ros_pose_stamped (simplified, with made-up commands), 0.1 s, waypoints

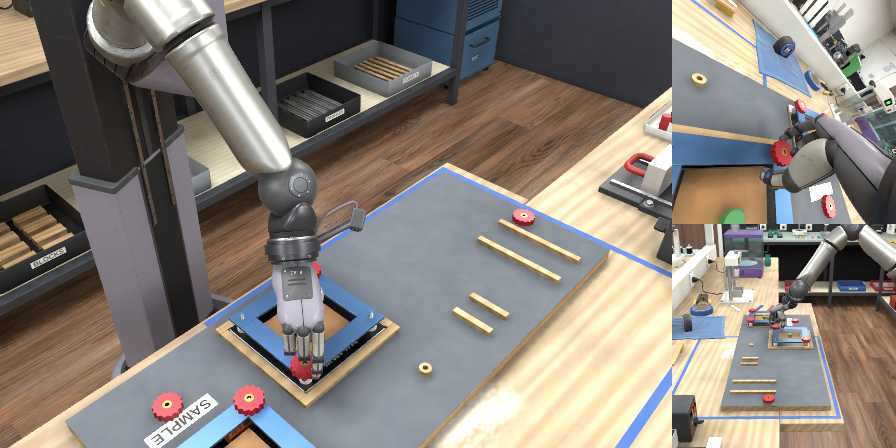R 479 -445 60, 1 0 -100, 45 -89 1, 27, tips 13 14 104, 16 71 106, 5 37 62, -9 34 55. Camera 689 -922 660, -27 74 -61, 94 35 0
pose: {position: {x: 0.4786, y: -0.4448, z: 0.0603}, orientation: {x: 0.973, y: 0.231, z: 0.004, w: 0.002}}
gripper: {position: 0.0271}
thumb: {thumb_x: 0.0133, thumb_y: 0.0143, thumb_z: 0.1042}
index: {index_x: 0.0162, index_y: 0.0713, index_z: 0.1056}
middle: {middle_x: 0.0048, middle_y: 0.0367, middle_z: 0.0622}
ring: {ring_x: -0.0087, ring_y: 0.0338, ring_z: 0.0554}

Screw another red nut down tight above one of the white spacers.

pose: {position: {x: 0.4994, y: -0.4661, z: 0.0592}, orientation: {x: 0.976, y: 0.219, z: 0.001, w: -0.001}}
gripper: {position: 0.0238}
thumb: {thumb_x: 0.0129, thumb_y: 0.0139, thumb_z: 0.1051}
index: {index_x: 0.0122, index_y: 0.0644, index_z: 0.1053}
middle: {middle_x: 0.0047, middle_y: 0.0367, middle_z: 0.0623}
ring: {ring_x: -0.0089, ring_y: 0.0337, ring_z: 0.0547}
